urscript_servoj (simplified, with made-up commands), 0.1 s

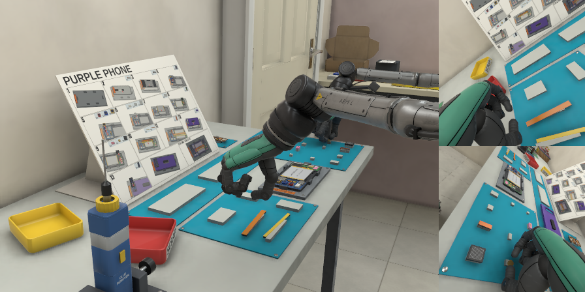R joints 58 53 -46 69 100 -78 -70, 553 -323 857, 0 0 -100, 28 96 0, 7, tips 17 31 106, 18 63 108, 6 43 74, -10 40 66, -22 39 60. L joints 96 74 -96 116 55 -62 60, 522 298 926, 0 0 -100, -99 -15 0, 6, tips 18 -32 106, 18 -62 108, 7 -44 74, -10 -40 66, -21 -39 60. Torso joints 243. Base. Camera 216 945 1263, 46 -83 -31, -87 -49 1
right: servoj([1.0167, 0.9228, -0.8074, 1.2047, 1.7434, -1.3546, -1.2255])
right: rq_move(237)
right: set_thumb([0.017, 0.031, 0.106])
right: set_index([0.018, 0.063, 0.108])
right: set_middle([0.006, 0.043, 0.074])
right: set_ring([-0.010, 0.040, 0.066])
right: set_little([-0.022, 0.039, 0.060])
left: servoj([1.6796, 1.2931, -1.6720, 2.0211, 0.9663, -1.0865, 1.0482])
left: rq_move(239)
left: set_thumb([0.018, -0.032, 0.106])
left: set_index([0.018, -0.062, 0.108])
left: set_middle([0.007, -0.044, 0.074])
left: set_ring([-0.010, -0.040, 0.066])
left: set_little([-0.021, -0.039, 0.060])
set_torso([0.243])
set_base([0.000, 0.000, 0.0000])

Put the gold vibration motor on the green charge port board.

right: servoj([1.0166, 0.9214, -0.8075, 1.2025, 1.7427, -1.3538, -1.2270])
right: rq_move(249)
right: set_thumb([0.017, 0.035, 0.106])
right: set_index([0.018, 0.059, 0.108])
right: set_middle([0.006, 0.043, 0.075])
left: set_thumb([0.018, -0.032, 0.107])
left: set_middle([0.007, -0.043, 0.074])
set_base([0.000, 0.000, 0.0001])
